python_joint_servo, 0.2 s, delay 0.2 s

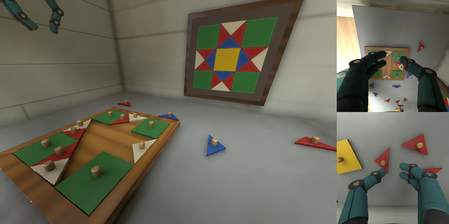R joints 94 74 -77 88 94 -80 -59, 544 -327 70, -1 0 -100, -7 100 0, 29, tips 0 -23 145, 12 22 146, -12 22 146. L joints 101 116 -65 96 -71 104 9, 375 529 303, 0 1 -100, 100 2 0, 29, tips 0 24 146, 12 -22 147, -12 -22 147. Torso joints 423. Base. Camera 184 41 209, 82 40 -41, 44 -90 0
right.servo_j([1.634, 1.288, -1.349, 1.541, 1.648, -1.388, -1.025])
right.gripper.move(0.029)
right.move_thumb(0.000, -0.023, 0.145)
right.move_index(0.012, 0.022, 0.146)
right.move_middle(-0.012, 0.022, 0.146)
left.servo_j([1.770, 2.019, -1.129, 1.671, -1.236, 1.823, 0.164])
left.gripper.move(0.029)
left.move_thumb(0.000, 0.024, 0.146)
left.move_index(0.012, -0.022, 0.147)
left.move_middle(-0.012, -0.022, 0.147)
torso.move(0.423)
base.move(0.000, 0.000, 0.000)

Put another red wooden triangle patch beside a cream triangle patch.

right.servo_j([1.609, 1.288, -1.347, 1.459, 1.644, -1.378, -0.990])
right.move_thumb(0.000, -0.024, 0.145)
right.move_index(0.012, 0.023, 0.146)
right.move_middle(-0.012, 0.023, 0.146)
left.move_middle(-0.012, -0.023, 0.147)
